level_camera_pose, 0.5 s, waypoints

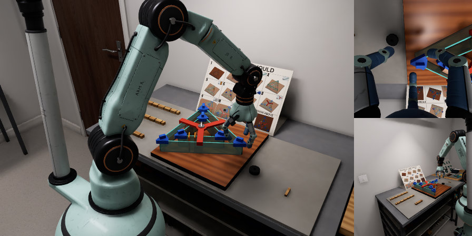R 209 614 860, 0 100 1, -39 -1 92, 70, tips 0 -50 146, 35 20 147, -34 20 147. Base. Camera 756, -2 52 86, 100 5 0
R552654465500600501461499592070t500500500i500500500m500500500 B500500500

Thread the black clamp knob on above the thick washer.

R564671452500600500418500557049t500513500i489493499m511494498
